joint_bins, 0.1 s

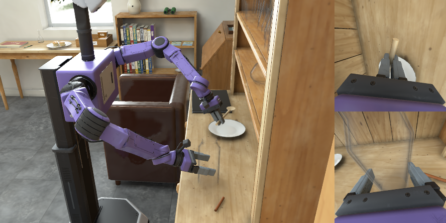R joints 103 62 37 108 -45 41 124, 611 -288 85, 92 21 -34, 23 -97 0, 89. L joints 105 11 57 74 74 52 -50, 667 16 125, 50 -13 -86, -83 22 -51, 11. Torso joints 771. Camera 587 -1363 863, -12 89 -44, 99 11 -3

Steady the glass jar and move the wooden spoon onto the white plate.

128 128 128 128 128 128 128 201 124 124 124 123 125 128 128 0 128
